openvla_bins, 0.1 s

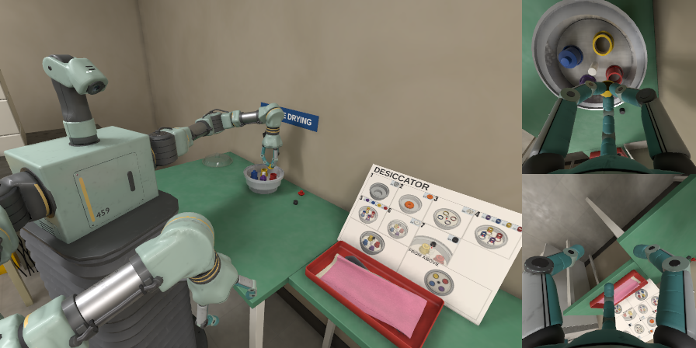R -74 265 550, 16 68 72, 45 -69 56, 80, tips 0 -48 147, 41 24 147, -42 24 147. L 49 -49 1218, -2 90 44, 63 -32 70, 9, tips 0 9 146, 11 -7 146, -13 -8 146. Base. Camera 616, 3 -90 -44

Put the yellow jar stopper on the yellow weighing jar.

128 128 128 128 128 128 144 128 128 128 128 128 128 128 128 128 123 125 136 128 128 128 0 128 128 128 128 128 128 128 128 128 128 128 128
